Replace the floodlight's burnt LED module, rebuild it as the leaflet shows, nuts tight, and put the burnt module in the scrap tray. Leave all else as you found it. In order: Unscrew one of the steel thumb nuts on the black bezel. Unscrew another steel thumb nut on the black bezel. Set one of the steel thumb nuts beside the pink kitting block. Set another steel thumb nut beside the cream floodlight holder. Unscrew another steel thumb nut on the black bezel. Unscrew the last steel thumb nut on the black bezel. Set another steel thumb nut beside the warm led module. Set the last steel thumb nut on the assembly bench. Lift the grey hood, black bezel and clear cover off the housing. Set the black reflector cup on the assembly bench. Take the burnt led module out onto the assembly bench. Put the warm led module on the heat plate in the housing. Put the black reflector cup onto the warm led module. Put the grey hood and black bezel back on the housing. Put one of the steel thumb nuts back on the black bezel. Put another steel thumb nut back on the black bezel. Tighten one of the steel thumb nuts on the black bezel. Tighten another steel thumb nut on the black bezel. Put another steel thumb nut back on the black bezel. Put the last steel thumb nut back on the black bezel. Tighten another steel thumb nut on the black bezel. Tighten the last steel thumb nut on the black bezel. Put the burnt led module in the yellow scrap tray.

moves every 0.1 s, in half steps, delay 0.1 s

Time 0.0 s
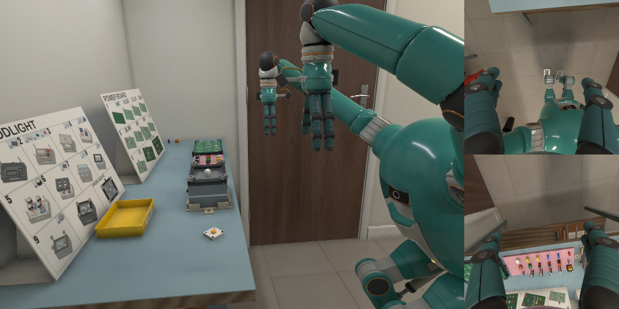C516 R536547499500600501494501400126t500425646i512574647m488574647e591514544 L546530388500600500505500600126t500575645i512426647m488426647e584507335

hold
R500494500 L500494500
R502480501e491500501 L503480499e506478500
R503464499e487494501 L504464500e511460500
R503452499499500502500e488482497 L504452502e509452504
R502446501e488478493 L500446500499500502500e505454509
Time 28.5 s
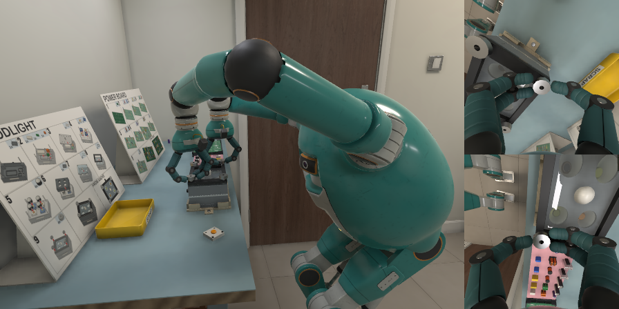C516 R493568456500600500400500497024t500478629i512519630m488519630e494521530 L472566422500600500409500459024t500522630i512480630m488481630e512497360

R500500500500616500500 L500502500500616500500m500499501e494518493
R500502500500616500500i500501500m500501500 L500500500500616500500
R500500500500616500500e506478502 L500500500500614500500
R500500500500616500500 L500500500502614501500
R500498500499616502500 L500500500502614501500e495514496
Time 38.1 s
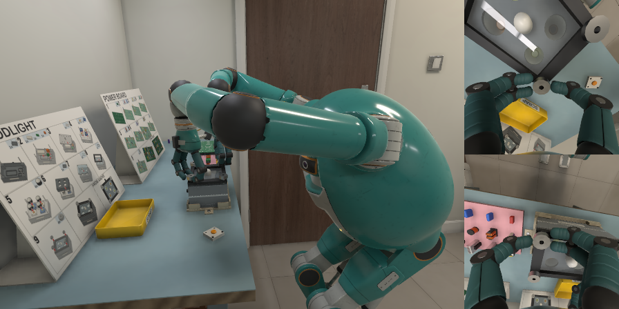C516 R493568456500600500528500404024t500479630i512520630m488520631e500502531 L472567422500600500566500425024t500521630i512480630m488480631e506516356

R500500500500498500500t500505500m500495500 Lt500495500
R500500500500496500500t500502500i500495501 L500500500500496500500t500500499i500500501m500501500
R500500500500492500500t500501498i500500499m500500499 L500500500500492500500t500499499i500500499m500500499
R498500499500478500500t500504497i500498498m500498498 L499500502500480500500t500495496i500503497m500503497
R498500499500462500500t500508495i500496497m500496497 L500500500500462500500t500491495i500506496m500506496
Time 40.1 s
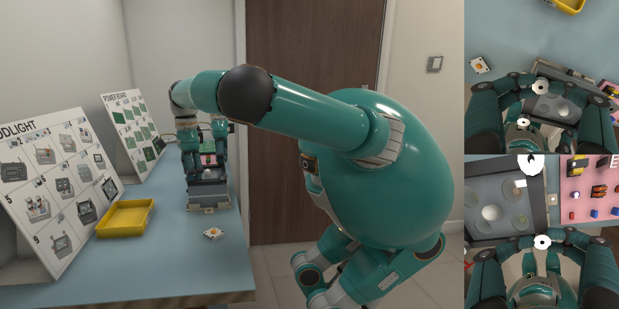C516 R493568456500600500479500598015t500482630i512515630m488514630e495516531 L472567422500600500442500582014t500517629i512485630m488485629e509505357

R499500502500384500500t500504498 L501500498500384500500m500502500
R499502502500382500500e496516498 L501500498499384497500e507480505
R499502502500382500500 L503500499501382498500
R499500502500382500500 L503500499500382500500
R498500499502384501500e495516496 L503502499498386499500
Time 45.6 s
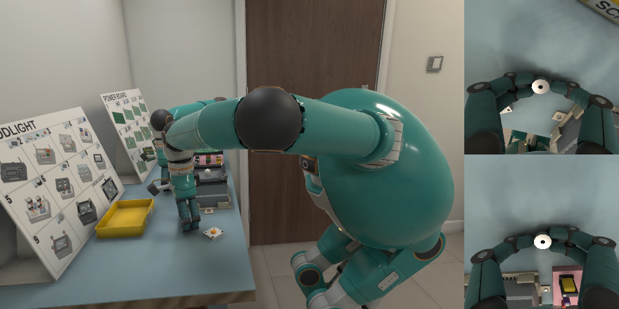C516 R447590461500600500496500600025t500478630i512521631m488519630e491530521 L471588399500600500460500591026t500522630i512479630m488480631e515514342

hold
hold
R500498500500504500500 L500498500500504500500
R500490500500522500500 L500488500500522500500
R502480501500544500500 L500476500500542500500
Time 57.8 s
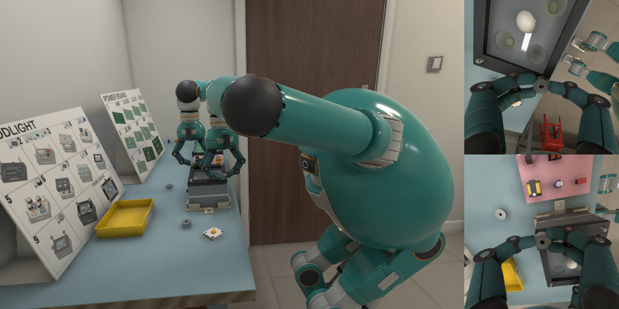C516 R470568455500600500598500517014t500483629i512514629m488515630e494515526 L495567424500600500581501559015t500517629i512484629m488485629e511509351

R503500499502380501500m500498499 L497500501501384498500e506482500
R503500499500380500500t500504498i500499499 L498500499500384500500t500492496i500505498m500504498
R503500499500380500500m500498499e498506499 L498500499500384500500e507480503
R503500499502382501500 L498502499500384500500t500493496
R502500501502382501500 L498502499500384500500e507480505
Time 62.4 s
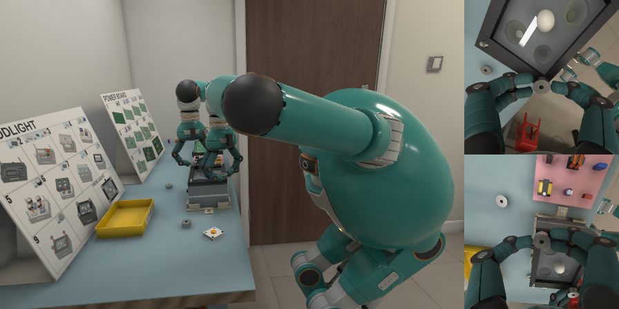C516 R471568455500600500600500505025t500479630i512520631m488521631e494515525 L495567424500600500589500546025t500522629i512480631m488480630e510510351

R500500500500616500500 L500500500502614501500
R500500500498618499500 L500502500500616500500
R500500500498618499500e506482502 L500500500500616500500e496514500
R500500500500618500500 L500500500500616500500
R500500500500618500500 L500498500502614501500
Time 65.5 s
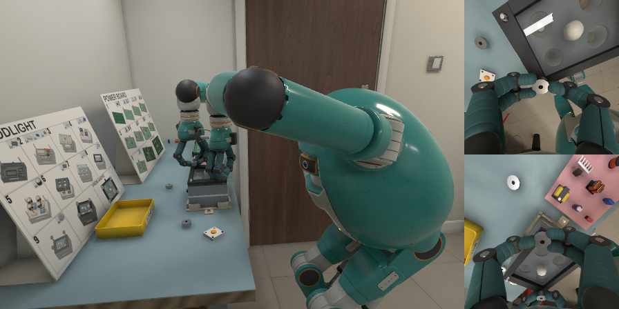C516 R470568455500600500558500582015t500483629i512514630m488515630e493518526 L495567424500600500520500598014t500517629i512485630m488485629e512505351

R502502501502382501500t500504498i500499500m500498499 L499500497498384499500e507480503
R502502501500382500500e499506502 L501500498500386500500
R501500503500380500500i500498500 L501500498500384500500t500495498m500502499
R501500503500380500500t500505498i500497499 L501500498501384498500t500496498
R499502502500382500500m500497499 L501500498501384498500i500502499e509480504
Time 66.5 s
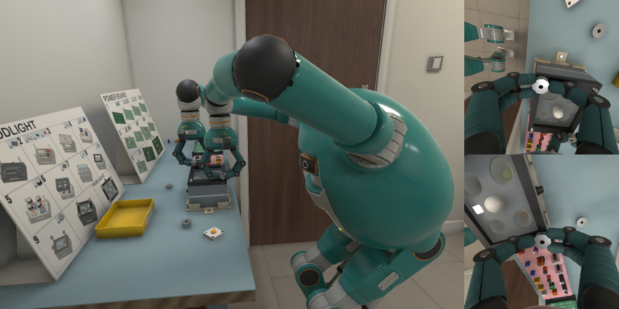C516 R471568454500600500400500497015t500483629i512514630m488515630e492524525 L494566424499600500408500461015t500517629i512485630m488485630e516494354

R497502501500382500500 L502502501501384498500
R497502501500382500500 L502502501499386497500e513472512
R497502501500390500500 L502500501498392499500
R498500499500430500500 L501500503500432500500t500495498i500503499m500502499
R498502499500476500500 L501500503500476500500
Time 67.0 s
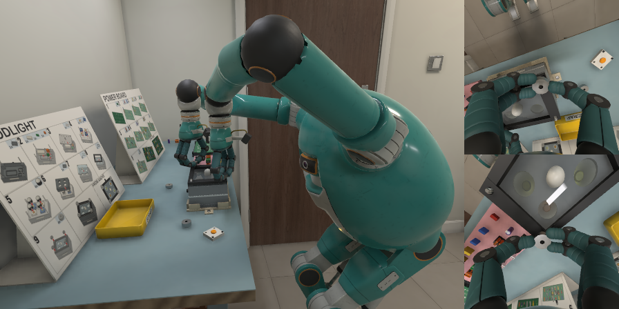C516 R471568455500600500452500412015t500483629i512514630m488515630e492525525 L495566424500600500485500401015t500517629i512485630m488485630e519488356

Rt500504498i500499500m500498499 L501500503500496500500
hold
Rt500503498 Lt500496498i500502499
Rt500501500i500499500m500499500 L499500502500504500500t500499500i500501500m500501500
R498502499500506500500t500499500i500501500m500501500 L499500502500506500500t500501500i500499500m500499500
R498502499500514500500t500498500i500502500m500502500 L501502503500514500500t500502500i500498500m500498500
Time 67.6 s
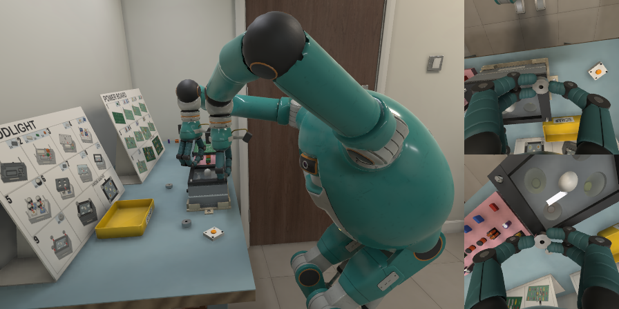C516 R471568455500600500456500410016t500482630i512514630m488515630e492525525 L495566424500600500488500401016t500518630i512485630m488485630e519488356

R498502499500528500500t500497500i500504500m500504500 L502502501500526500500t500503500i500496500m500496500
R500500500500562500500t500497500i500504500m500504500 L500500500500562500500m500496500
R500500500500598500500 L500500500500596500500t500502500
R500500500500614500500e502486501 L500500500502612501500e490520492
R500500500498618499500i500501500 L500500500500616500500i500499500
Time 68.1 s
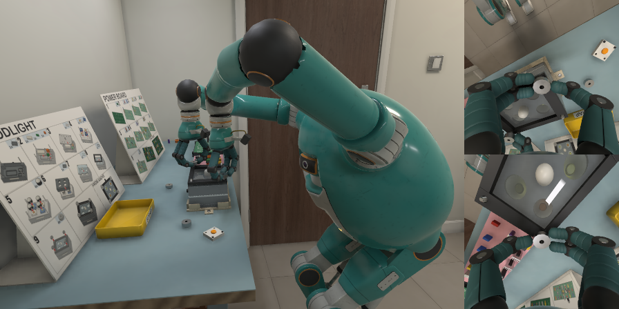C516 R471568455500600500415500448024t500478630i512519630m488519630e492524525 L495567424500600500438500422023t500522630i512481630m488481630e517492355

R500498500498618499500i500501500 L500500500500616500500i500499500m500499500
R500500500500618500500m500501501 L498502499500616500500
R500500500500618500500t500501500 L498500499502614501500e494518493
R500500500500616500500 L500500500502614501500t500499500m500499501
R500500500500618500500i500501500e504486502 L502500501500616500500i500499501e496512494
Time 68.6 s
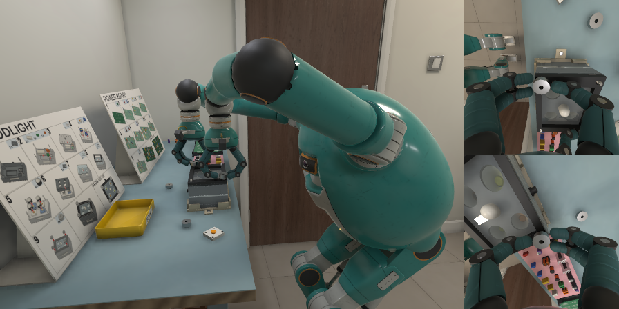C516 R471568455500600500415500553025t500478630i512520630m488520631e493522525 L495567424500600500402500518025t500522630i512480630m488480630e515498353

R500500500498618499500 L500500500500614500500
R500500500500618500500 L500500500500614500500i500499500
R500500500500618500500 L500500500500616500500
R500500500500616500500 L500500500502616501500
R500500500500616500500e504484502 L500500500502616501500e495516496
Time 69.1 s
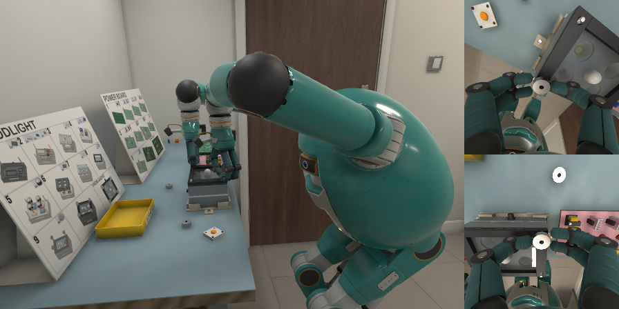C516 R470568455500600500509500600025t500479630i512520630m488520631e493519525 L495566424500600500470500595024t500521630i512480630m488479631e512504352

R500500500500618500500 L500500500502616501500
R500498500500618500500 L500500500500614500500
R500500500500618500500 L500502500500614500500e494516500
R500500500500618500500 L500500500502616501500
R502500501498618499500 L500500500502616501500
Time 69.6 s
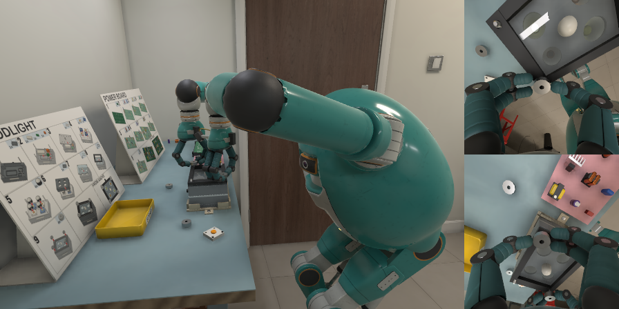C516 R470568455500600501593500537025t500479630i512520630m488520631e494516525 L495567424500600500570500571025t500521630i512480630m488479631e511509351

R500500500498618499500 L500502500500614500500
R500500500500616500500e504482500 L499500502500614500500e495512502
R500500500500618500500 L500500500500616500500
R500500500500618500500 L500500500502616501500
R500500500500618500500 L500500500502616501500e496516498
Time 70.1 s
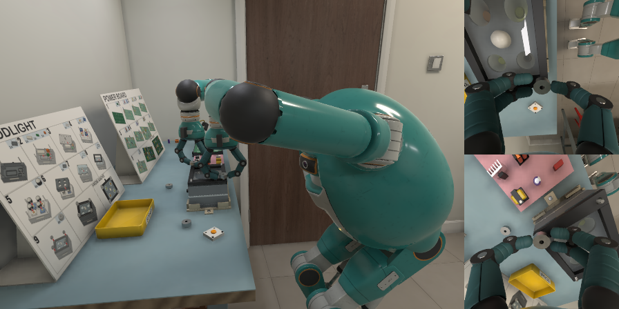C516 R471568455500600500575500434025t500479630i512520630m488520631e495512526 L495567424500600500596500472025t500521630i512480630m488479631e509514351

R500500500500616500500 L498500499502614501500
R500500500500610500500 L500500500499608502500
R500500500500568500500 L500500500499566502500
R500500500498524499500 L500500500500524500500
hold
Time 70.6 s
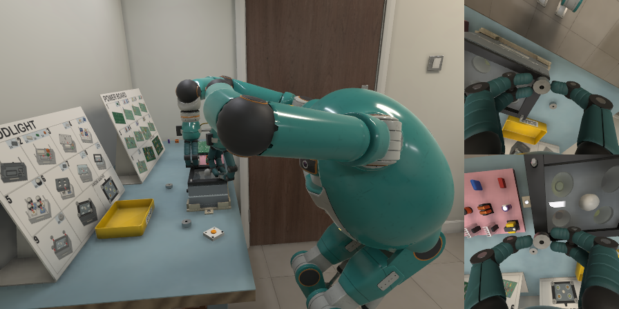C516 R471568455500600500500500400025t500479630i512520630m488520631e496510526 L495567424500600500543500410025t500521630i512480630m488479631e508517351

R500500500500500500500
hold
Rt500504500i500496500m500496500 Lt500496500i500504501m500505500
R500500500500498500500t500505500m500495500 Lt500495500i500505500
Rt500502500i500495501 L500500500500498500500t500498500m500505500
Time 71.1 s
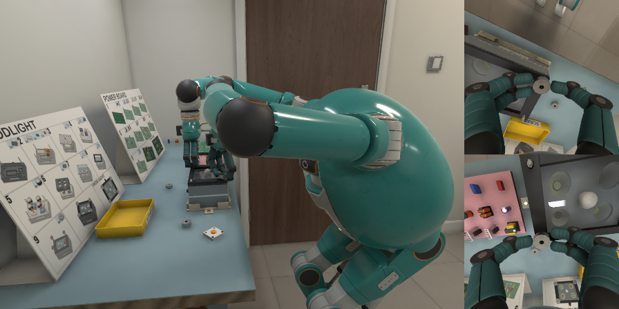C516 R471568455500600500499500400022t500480630i512519630m488519631e496510526 L495567424500600500543500410022t500520630i512481631m488481631e508517351

R500500500500496500500t500500499i500501500m500500499 L499500502500496500500t500499499i500500499m500500499
R498500499500492500500t500503497i500499499m500499498 L499500502500492500500t500497497i500501498m500501498
R498500499500480500500t500508495i500497497m500496497 L500500500500480500500t500492495i500504497m500504497
R500500500500462500500t500509495i500494497m500494497 L500500500500462500500t500491495i500505497m500506497e503490497
R501500498500438500500 L499500502500440500500t500490496i500506498m500507498
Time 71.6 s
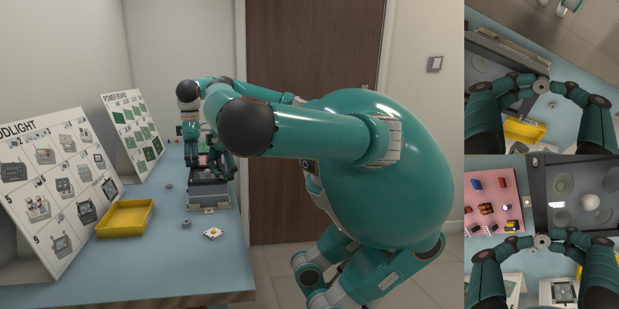C516 R471568455500600500511500401017t500482628i512516629m488516629e496510526 L495567424500600500553500415016t500518629i512484629m488485629e508517351

R501498498500418500500t500509496i500494498m500494498 L498498504500420500500
R501498498500400500500i500494498 L499498502500402500500t500491496i500506499e506480502
R501498498500388500500e498508499 L499498502500390500500
R501498498500382500500t500509496i500494498m500494498 L499498502500384500500t500492496i500504499m500504499
R501500498502380501500i500495498 L499500502500382500500t500493497m500503499
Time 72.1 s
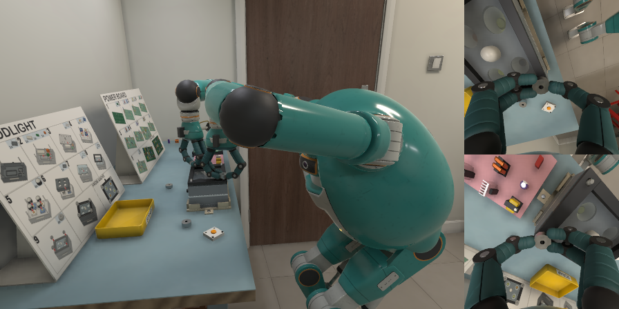C516 R470568455500600500583500444015t500483629i512515629m488514629e495513526 L495567424500600500599500483014t500517629i512486630m488486629e510512351

R503500499502380501500t500508496m500495498 L497500501500382500500t500494497i500502499m500502499
R503500499500380500500t500507497i500496499 L497500501500382500500t500495497m500501499e506480502
R503500499500380500500t500506497i500497499m500496499 L497500501500382500500t500496498i500501499
R502500501500382500500t500505498m500497499 L497500501501384498500
R502500501502380501500i500497499e499506502 L498500499501382498500e507480505
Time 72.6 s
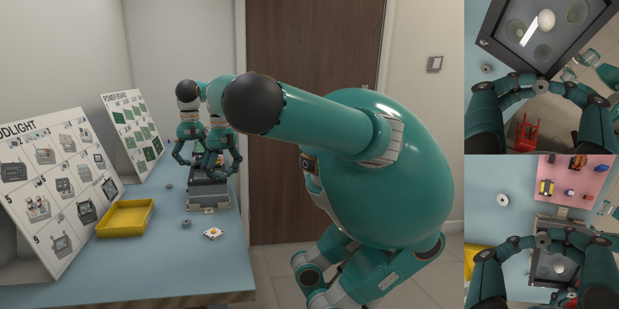C516 R470568455500600500587500549015t500483629i512515630m488514630e494517526 L495567424499600500561500579015t500517629i512485630m488485630e511508351

R502500501502380501500t500504498i500498499m500498499 L498500499498382499500
R502500501500382500500 L500500500498382499500
R501502503500382500500 L500500500500384500500i500502499e507480503
R501502503500382500500 L501500498500384500500t500494498i500504499m500504499
R499500502500382500500 L501500498500384500500e508478506
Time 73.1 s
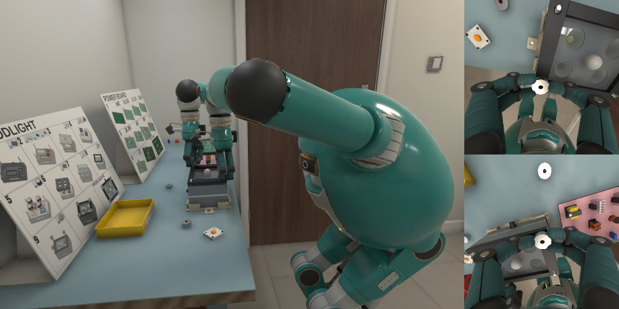C516 R471568454500600500494500600015t500482629i512515630m488514630e493520525 L495566424500600500457500590015t500517629i512485629m488485630e513502352

R499500502500382500500 L501500498499386497500t500494497
R499502502500382500500e500506500 L503500499499384497500e508478507
R499502502502384501500 L502500501500384500500t500495497i500503499m500503499
R497500501500382500500t500505498 L502500501500384500500t500495498i500502499m500502499
R497500501500382500500i500497499m500497499 L503500499500384500500t500496498e510476506
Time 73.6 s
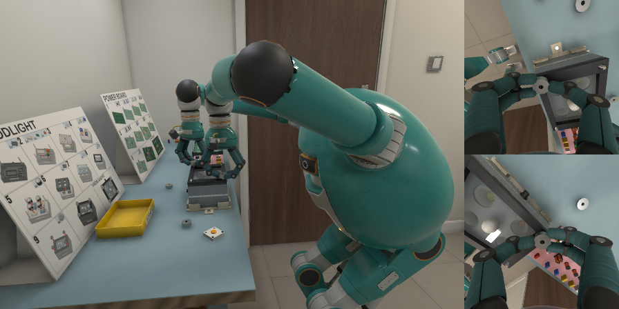C516 R471568455500600500408500540015t500483629i512515630m488514630e493522525 L494566424500600500400500504014t500517629i512486630m488486630e515497353

R497502501500382500500 L502500501498384499500
R498500499500382500500t500506497 L502502501498386499500
R498500499500382500500 L502502501500386500500e511476509
R498502499500382500500 L502500501500386500500
R498500499500390500500e500500500 L502500501500392500500
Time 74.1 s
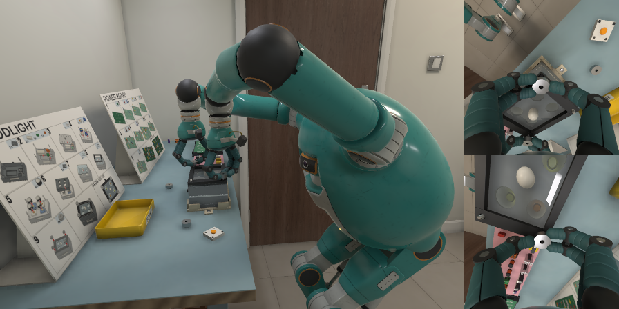C516 R471568455500600500424500435015t500483629i512515630m488514630e492525525 L495566424500600500450500414015t500518629i512486629m488486630e518490355

R498500499500432500500 L502500501500432500500
R498502499500476500500
R499502497500496500500
hold
Rt500504498i500498499m500498499 Lt500496499i500501500m500502500
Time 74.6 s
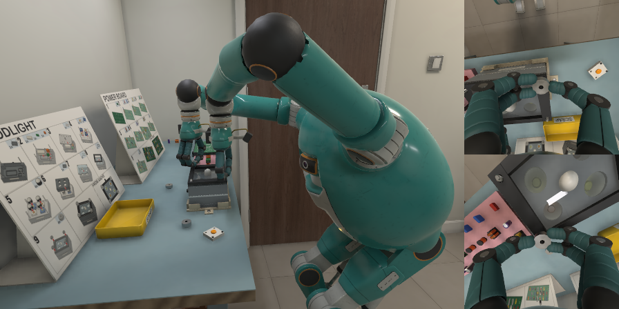C516 R471568455500600500457500410015t500483629i512515630m488514630e492525525 L495566424500600500489500401015t500518629i512486629m488486630e519489356

R498500499500504500500t500501500i500499500m500499500 Lt500499500m500501500
R498500499500506500500t500499500i500501500m500501500 L499502502500506500500t500501500i500499500m500499500
R498502499500514500500t500498500i500502500m500502500 L499502502500514500500t500502500i500498500m500498500
R500502500500526500500t500497500i500504500m500504500 L500502500500526500500t500503500i500496500m500496500
R500500500500562500500 L500500500500562500500t500503500m500496500e495510496
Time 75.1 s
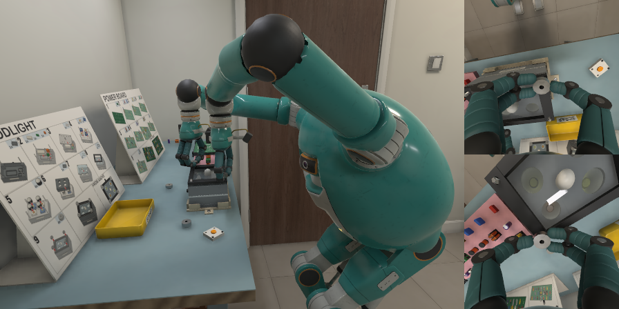C516 R471568455500600500447500415020t500480629i512517630m488516630e492525525 L495566424500600500478500402019t500520630i512484630m488484630e519489356

R501500498498598499500t500498500 L500500500500596500500i500497500
R501500498498614499500 L500500500500612500500
R500500500500618500500m500502500 L500500500500614500500m500499500e490522492
R500500500500618500500i500501500 L500500500500614500500i500499500m500499500
R500500500500616500500 L500500500500614500500t500499500
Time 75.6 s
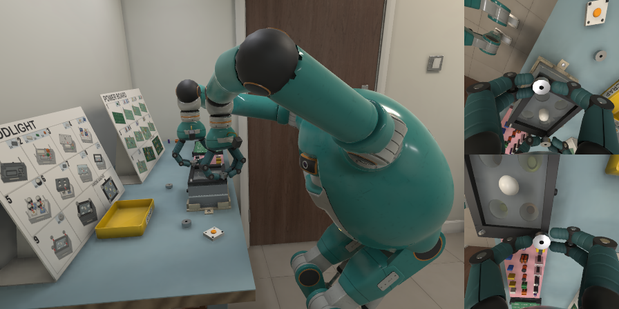C516 R471568455500600500400500500024t500478629i512520630m488519630e492523525 L495566424500600500406500465024t500522630i512481630m488481630e516495354

R500500500500616500500 L500502500500616500500i500499501e492518493
R500500500498618499500 L500500500502616501500
R500500500498618499500 L500500500500616500500
R500500500500618500500e504486502 L500502500500614500500m500499500e492522494
R500500500500618500500 L500500500500614500500
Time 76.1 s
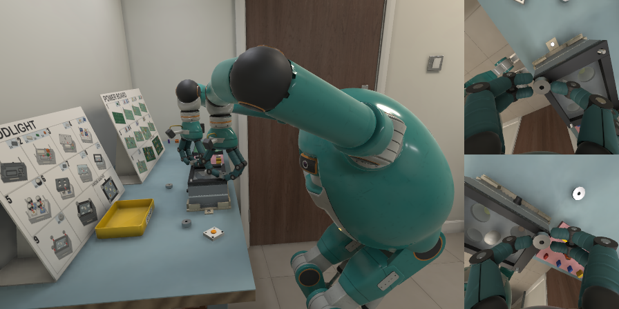C516 R471568455500600500456500590025t500478629i512520630m488520630e493521525 L495567424500600500426500567024t500521630i512480631m488480630e513501352

R500500500500616500500 L500500500502614501500e495516496
R500500500500618500500 L500500500500616500500
R500500500500618500500 L500500500500616500500
R500500500500618500500e504486502 L500500500500614500500e493520497
R500500500500616500500 L500500500502614501500
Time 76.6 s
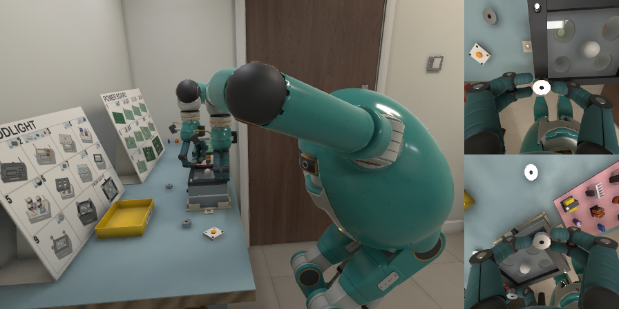C516 R471568455500600500560500580025t500478629i512520630m488520630e494518526 L495567424500600500524500597024t500521630i512480631m488479630e512506351

R500500500500616500500 L500500500502616501500e495518496
R500500500498616499500 L500502500500614500500
R500500500498618499500 L499500502500614500500e493516501
R500500500500618500500 L499500502500614500500
R500500500500618500500 L500500500500616500500e494518498
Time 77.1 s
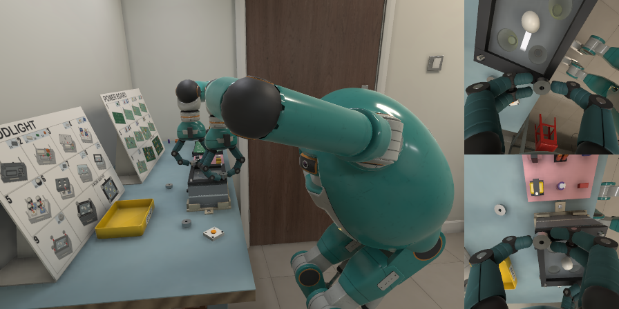C516 R471568455500600500599500483025t500478629i512520630m488520630e494515526 L495567424500600500597500525024t500521630i512480631m488479630e510511351

R500502500500616500500 L501502498500616500500
R500500500500618500500e504482500 L500500500502616501500e498512499
R500500500500618500500 L500500500502614501500
R500498500498618499500 L500500500500616500500
R500500500498610499500 L500502500500608500500
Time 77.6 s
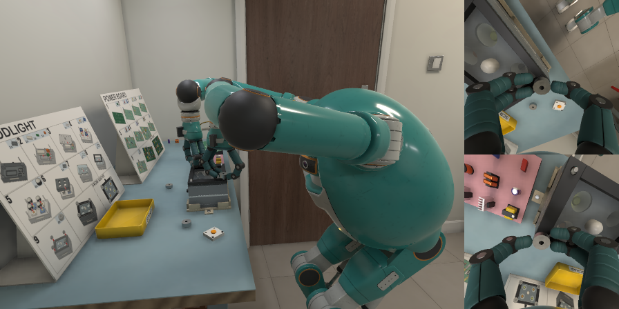C516 R471568455500600500530500405025t500478629i512520630m488520630e495511526 L495567424500600500568500426024t500521630i512480631m488479630e509516351

R499500502500570500500 L500500500500568500500
R500500500500524500500 L500500500500524500500
hold
hold
Rt500505500i500496500m500496500 L500500500500498500500t500495500i500504500m500504501
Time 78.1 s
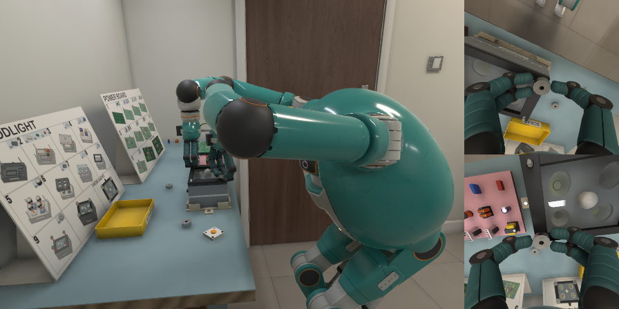C516 R471568455500600500499500400025t500478629i512520630m488520630e496510526 L495567424500600500542500409024t500521630i512480631m488479630e508518351

R500500500500498500500t500506500 Li500505500
R500500500500496500500i500495500m500496500 L500500500500496500500t500500499m500505500
R500500500500492500500t500501499i500501500m500501500 L499500502500492500500t500499498i500500499m500500499e503490499
R501500498500478500500t500503497i500499499m500499499 L499500502500478500500t500496497i500501498m500501498
R501500498500460500500t500507495i500497497m500496497 L500500500500462500500t500492496i500504497m500504497
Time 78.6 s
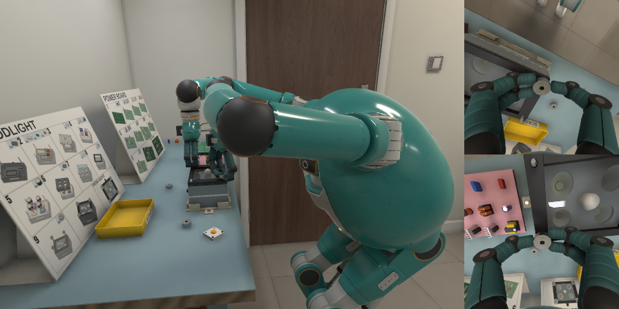C516 R471568455500600500507500400019t500481629i512517630m488517630e496510526 L495567424500600500550500413019t500520629i512484630m488483630e508517351

R501500498500438500500t500508495i500494497m500494497e499500497 L500500500500440500500t500491495i500505497m500505497
R499500497500420500500t500509496i500494498m500493498 L499498502500422500500t500490496i500506498m500506498
R499498497500400500500t500509496 L499498502500404500500
R501498498500388500500 L499498502500390500500i500506498e504484500
R501500498500382500500t500509496i500495498 L499498502500384500500
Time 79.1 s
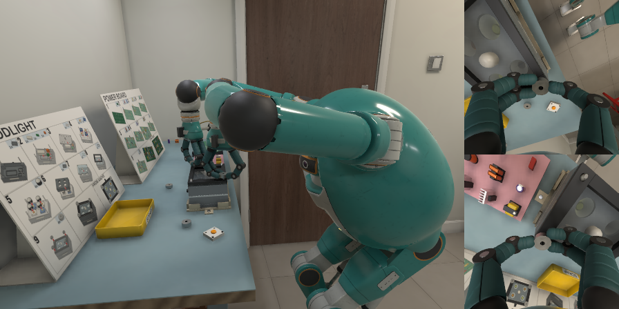C516 R471568455500600500576500435015t500482629i512515629m488515630e495513526 L495567424500600500596500473014t500517629i512486629m488486629e509514351

R501500498502380501500 L497500501498384499500t500492496i500505498e506478502
R502500496502380501500m500495498 L497500501498382499500t500493497i500504499m500503499
R503500497500380500500t500508496i500496499 L497498501500382500500t500494497
R503500499500380500500t500507496i500497499m500496498e497506501 L498500499500382500500i500503499m500502499e508478501
R503500499500380500500t500507497 L498500499500382500500t500495497m500502499
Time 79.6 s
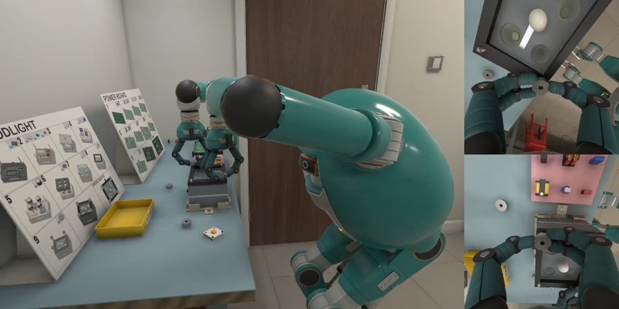C516 R470568455500600500592500539015t500483629i512515629m488515630e494516526 L495567424500600500569500573014t500517629i512486630m488485629e511509351

R503500499502380501500t500506497m500497499 L498500499500382500500
R502500501502380501500i500497499 L498500499500384500500t500496498i500502499m500501500
R502500501500380500500i500498499 L499500497498384499500e507478503
R502500501500380500500 L500500500499384497500
R501500503500380500500t500505498m500497499 L501500498501384498500
